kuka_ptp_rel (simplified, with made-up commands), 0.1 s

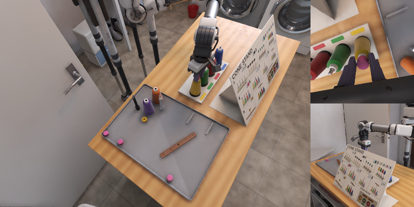R joints -60 99 82 113 79 93 -63, 688 15 153, 1 0 -100, 14 -99 0, 26. Torso joints 687. Base. Camera 1020 -397 820, -45 23 -86, 60 79 -11

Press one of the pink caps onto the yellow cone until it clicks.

GRIP(33.4)
